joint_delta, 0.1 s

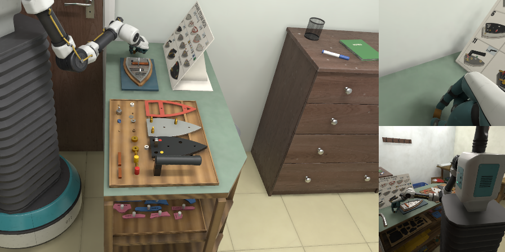R joints 12 15 90 24 -54 26, 550 -283 28, 20 41 -89, 94 -34 6, 5, tips 15 31 125, 16 59 126, 7 44 68, -10 41 60, -21 40 54. Torso joints 405. Base. Camera -980 -1213 979, 74 28 -61, 44 -89 13

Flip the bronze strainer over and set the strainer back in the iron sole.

R504483512459487425495t500506499i501495499m500500500r500500500l500500500 B500500500
